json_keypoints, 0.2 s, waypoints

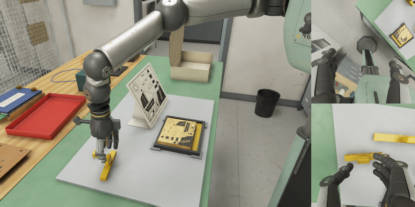R 671 -254 83, 1 0 -100, -48 -88 -1, 47, tips 0 -34 145, 23 32 147, 0 32 147, -23 32 147. L 312 127 523, 0 0 -100, 0 -100 0, 126, tips 0 76 145, 23 -74 147, 0 -74 147, -23 -74 147. Base. Camera 728 335 611, -32 -79 -52, -92 38 -1
{"right": {"points": [669.9, -254.3, 202.6, 687.2, -224.2, 82.9, 655.0, -283.3, 82.4], "thumb": [0.0, -33.5, 145.2], "index": [23.0, 32.2, 146.7], "middle": [0.0, 31.5, 146.5], "ring": [-23.0, 32.2, 146.7]}, "left": {"points": [312.0, 126.8, 642.6, 311.9, 53.7, 522.7, 311.7, 199.8, 522.6], "thumb": [0.0, 75.7, 144.9], "index": [23.0, -74.0, 146.6], "middle": [0.0, -74.0, 146.6], "ring": [-23.0, -74.0, 146.5]}, "base": [0.0, 0.0, 0.000]}

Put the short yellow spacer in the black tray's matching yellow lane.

{"right": {"points": [670.3, -252.7, 191.5, 686.5, -222.9, 71.6, 654.2, -282.0, 71.5], "thumb": [0.0, -33.5, 145.3], "index": [23.0, 31.5, 146.0], "middle": [0.0, 31.7, 146.5], "ring": [-23.0, 32.6, 146.8]}, "left": {"points": [312.1, 127.1, 642.5, 312.1, 53.9, 522.6, 311.9, 200.0, 522.5]}, "base": [0.1, 0.0, 0.000]}
